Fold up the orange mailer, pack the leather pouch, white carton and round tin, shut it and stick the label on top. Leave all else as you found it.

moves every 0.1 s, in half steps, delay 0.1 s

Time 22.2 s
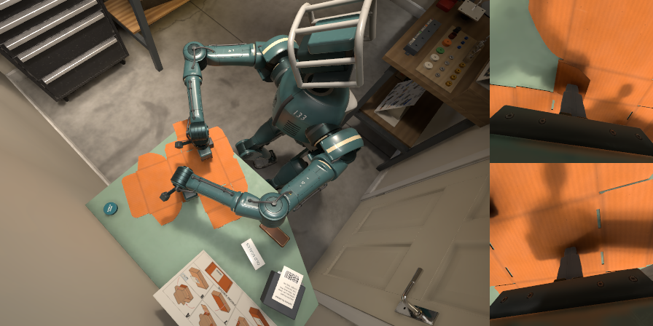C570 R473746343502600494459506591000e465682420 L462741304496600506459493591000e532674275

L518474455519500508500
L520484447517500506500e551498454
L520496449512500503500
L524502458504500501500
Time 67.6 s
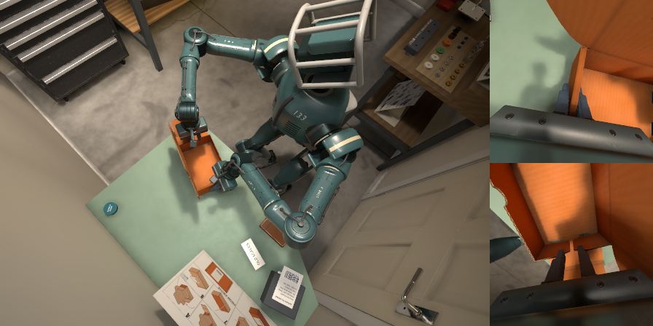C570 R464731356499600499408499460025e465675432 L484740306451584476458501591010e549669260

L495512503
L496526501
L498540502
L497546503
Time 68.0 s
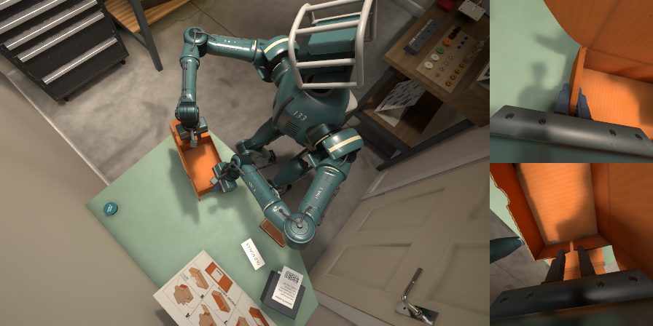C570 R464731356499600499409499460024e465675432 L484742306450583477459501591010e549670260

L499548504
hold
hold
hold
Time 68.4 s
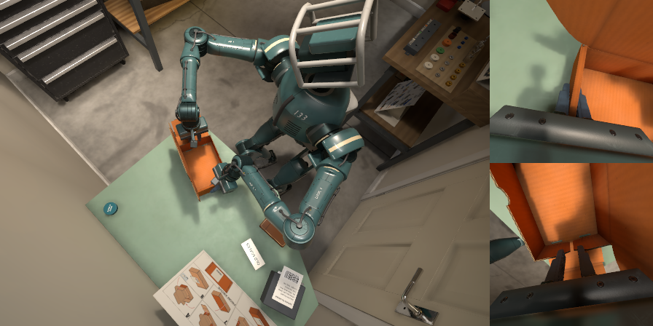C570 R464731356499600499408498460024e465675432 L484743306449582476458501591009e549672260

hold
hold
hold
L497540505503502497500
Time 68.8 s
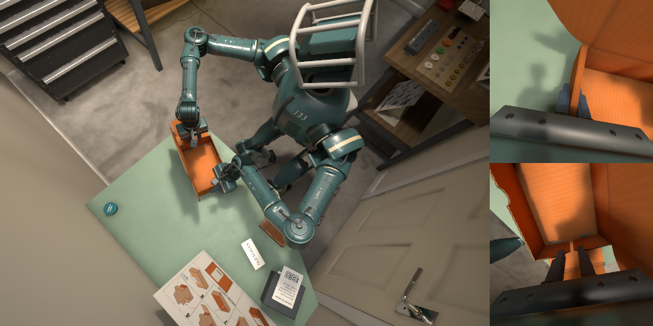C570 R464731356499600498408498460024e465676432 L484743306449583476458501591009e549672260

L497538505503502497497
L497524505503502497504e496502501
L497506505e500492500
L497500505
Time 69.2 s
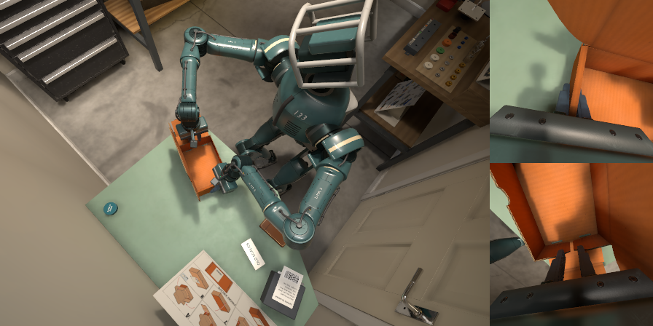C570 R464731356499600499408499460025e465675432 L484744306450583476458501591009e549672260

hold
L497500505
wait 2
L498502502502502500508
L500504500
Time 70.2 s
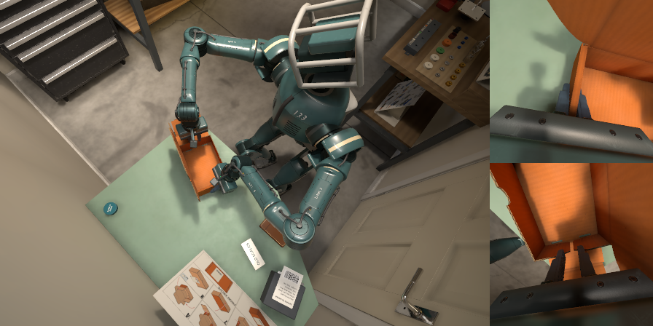C570 R464731356499600499408499460024e465675432 L484744306450584477458500591009e549671260

L500544500500500500508
L500544500
hold
hold
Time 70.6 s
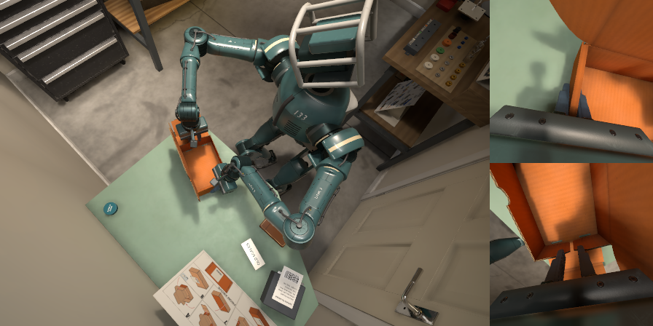C570 R464731356499600498408498460025e465675432 L484744306451584477458500591009e549672260

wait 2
L498546500
L498550500
hold
L498550500
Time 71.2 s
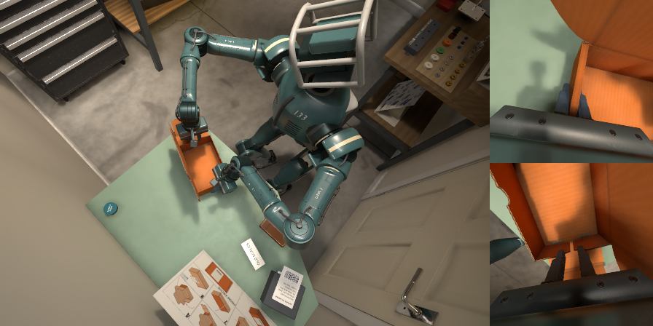C570 R464731356499600498408498460024e465675432 L484745306451584477458500591009e549672260

hold
hold
L496552499
L496554499
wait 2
L496526499497502503504e496508501
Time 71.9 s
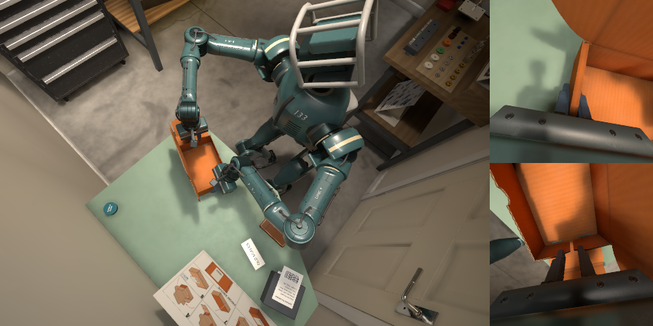C570 R464731356499600498408498460025e465675432 L484745306452585478458500591010e549672260

L496502499e502494498
L496496499
hold
hold
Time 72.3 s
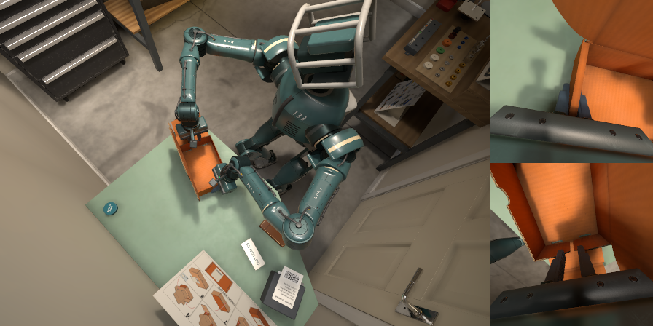C570 R464731356500600499408499460025e465675432 L484745306453586478458501591009e549671260

L494498499
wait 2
L494502499498500510507
L494504499
L496508499498500508507
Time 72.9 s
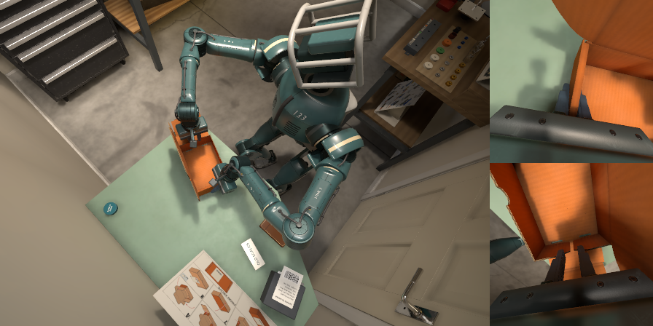C570 R464731356499600499408499460025e465675432 L484744306452585478459500591010e549671260

L498516500
L498532500
L498546500
L498550500
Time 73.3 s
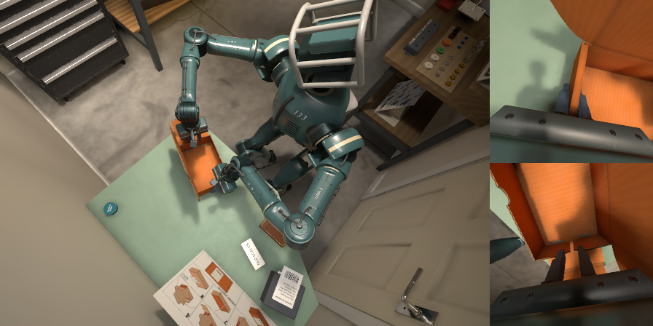C570 R464731356499600499408498460024e465675432 L484744306451584478458500591010e549672260

hold
hold
hold
hold
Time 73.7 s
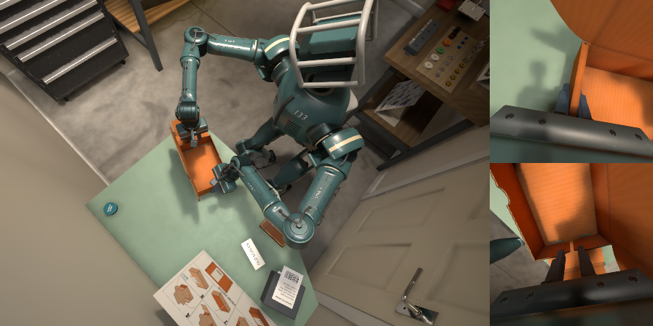C570 R464731356499600498408498460025e465675432 L484745306451584477458500591010e549672260

R497506505502498498520 L498544500500502502504
R499484506502504498500 L498538500
R503470507496526499500
R506466510487548501500
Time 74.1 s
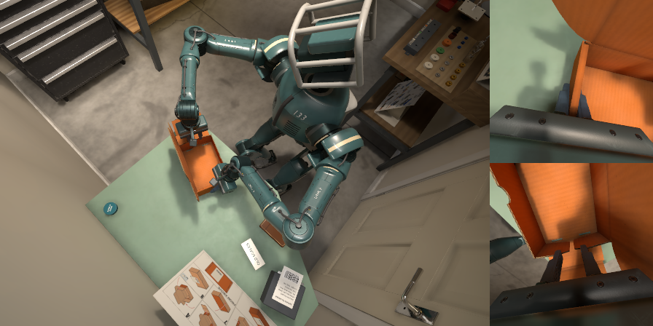C570 R464729357499600499407499462040e465675432 L484745306451584477459501591009e549672260

R503470513483560502500
R501474515481564502500e508486545
R494478517480564500500e511488552
R487484522476560499500
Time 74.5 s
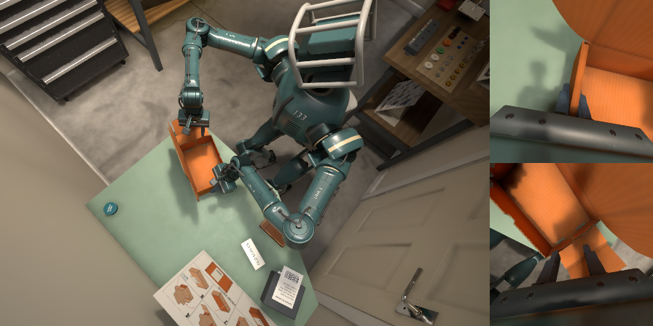C570 R466722360495599488400495505045e467672440 L484745306451584478459501591009e549672260

R478492524472558498500
R473496527468558497500
R469498528468558495500
R469496530468556495500
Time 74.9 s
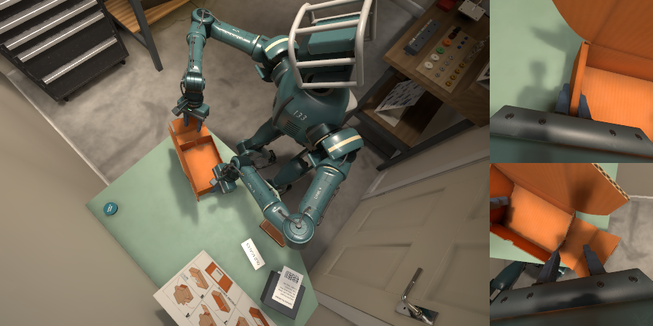C570 R462720366487595471411502546045e470674454 L484745306451584478459501591009e549672260

R469498530468556497500
R467498529466556496500
R464498533466556496500e539512562
R465500537468552495500e542510561
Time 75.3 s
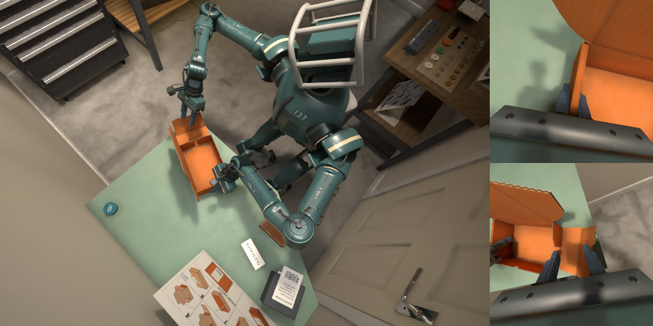C570 R455718372474586457437519575045e477678468 L484745306451584478459501591009e549672260

R463502547471544493500e548510560
R461508555473534494500
R461522565477520493500
R467540564483508492500
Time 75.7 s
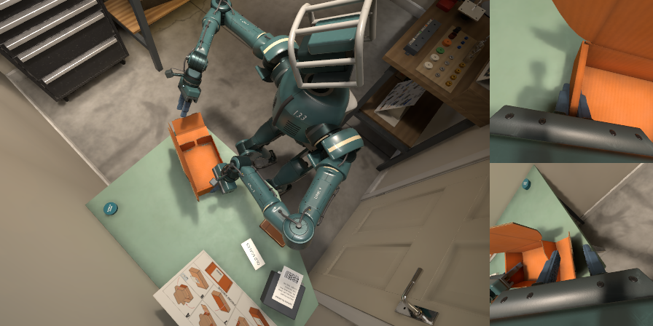C570 R448719383463578449461538584045e487680481 L484745306451584478459501591009e549672260

R475566548489502493500
R487584524495500497500
R492562506
L498536498
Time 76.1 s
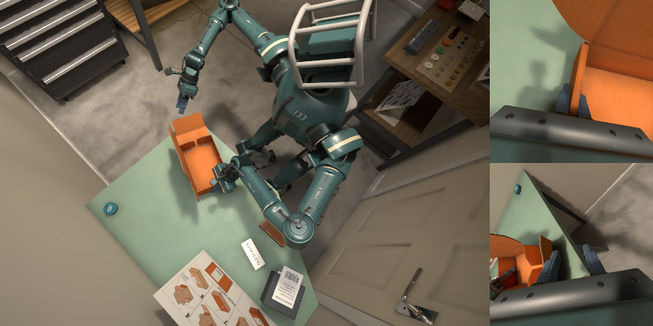C570 R444732391465575444464545582045e496683489 L484745306451584478459501591009e549672260

R498504498
hold
R499504494
R506508475497500497500
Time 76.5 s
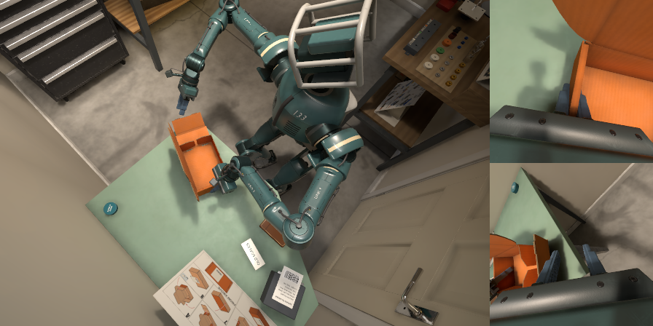C570 R444733391465575444464545582045e496684489 L484745306451584478459500591009e549672260

R516514454495498497500
R523518444495498497500
R523520442493498496500
R518520447481500492500
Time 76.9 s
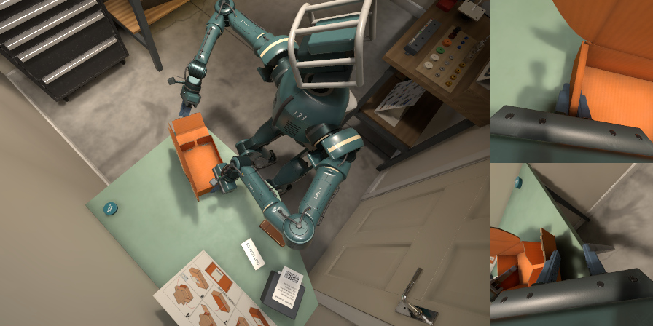C570 R448735382467573441464548580045e492685486 L484745306451584478459500591009e549672260

R516520454471500485500
R515514460467500484500
R517506459467500484500
R520504455471498485500e490506490
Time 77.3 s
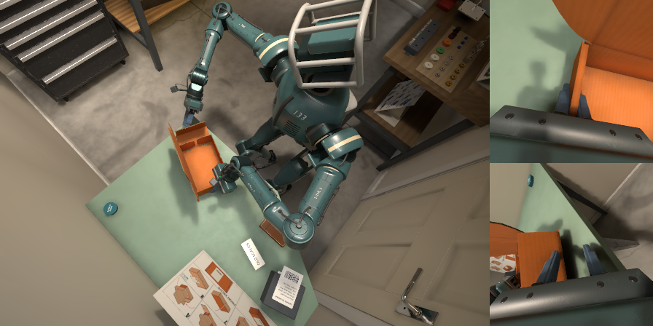C570 R452738374472562427470566568044e490688484 L484745306451584478459501591009e549672260

R520500455476498487500
R517492461488498491500
R513480468499498496500
R517470461512498503500
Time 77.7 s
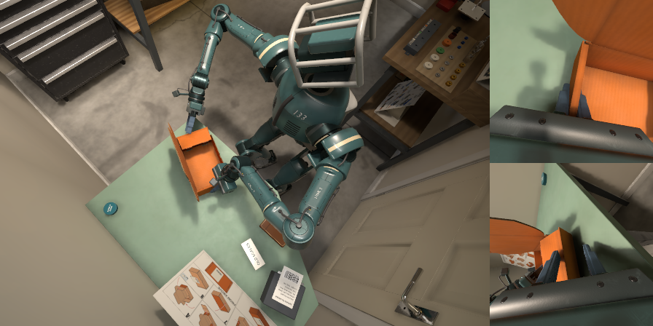C570 R455735367476552418475578557045e488689482 L484745306451584478459501591009e549672260

R521466453521498509500
R519476451530498513500
R514490456533500516500
R510502463535500516500
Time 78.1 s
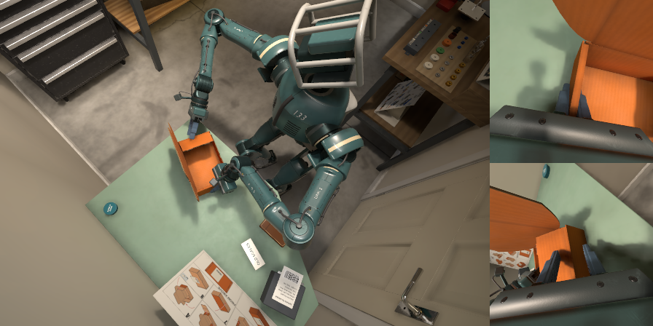C570 R459729358473563427469566568044e481689474 L484745306451584478459500591009e549672260

R509508469535500516500
R508510475536500514500
R506514481536500514500e465478427
R503518488536500514500
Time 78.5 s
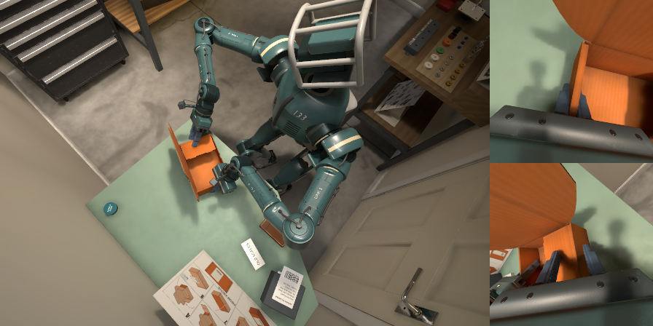C570 R462729352465575444463544582044e472687459 L484745306451584478459500591009e549672260

R499522494535500516500
R497526497535500516500
R496528499535500516500
R493538505530502513500
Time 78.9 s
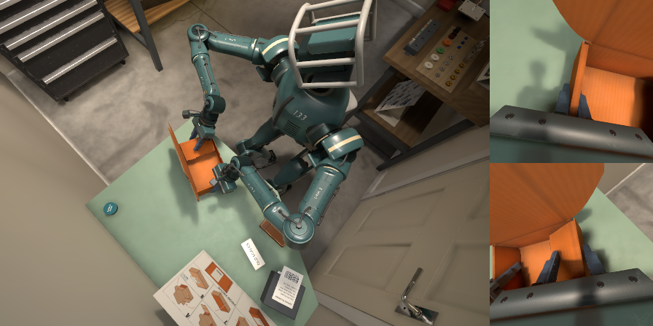C570 R462733351456582464459517590045e467683445 L484745306451584478459500591009e549672260

R492546508521502509500
R494536509512500503500
R495518503
R496508499502500498500
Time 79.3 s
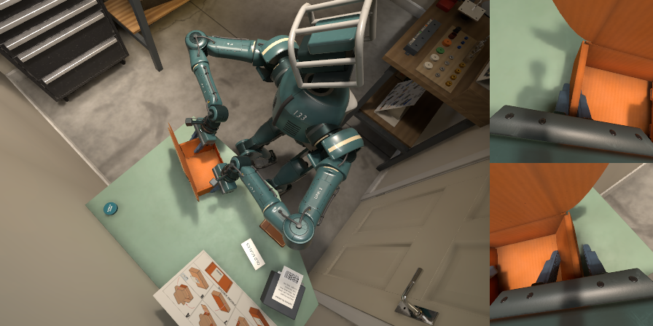C570 R462739352451583475459504591045e466684437 L484745306451584478459500591009e549672260

hold
hold
R494506509504500501495
R490508516508500502500e499488504
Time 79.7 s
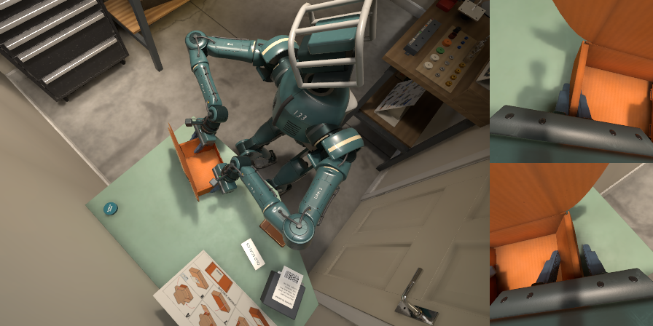C570 R462740352451584475459503591045e466684437 L484745306451584478459500591009e549672260

Re500490502 Le493516503
R493500505502500500495
hold
R491500504502502502495
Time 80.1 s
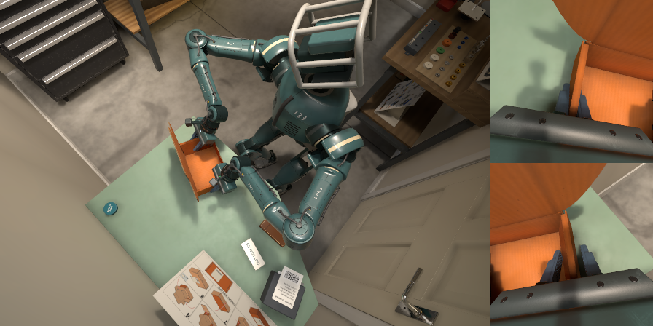C570 R461740354451584477458501591036e466683438 L483745307451584479460500592009e549671260

hold
R491498504502502500495
R491498504502502500500
R490498506502502502495
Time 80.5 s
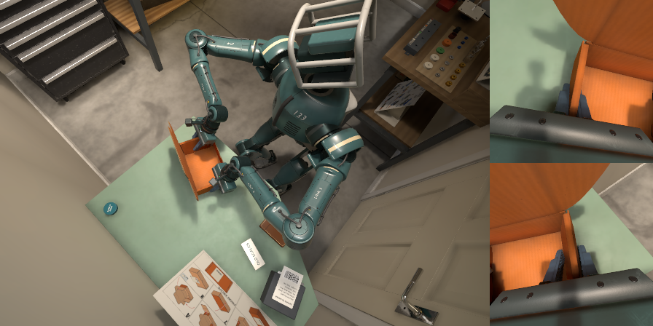C570 R461740354451584477458501591029e466683437 L483745307451584479460499592009e549671260

R490498506
R490498508503502503495
hold
R490500506504502501495
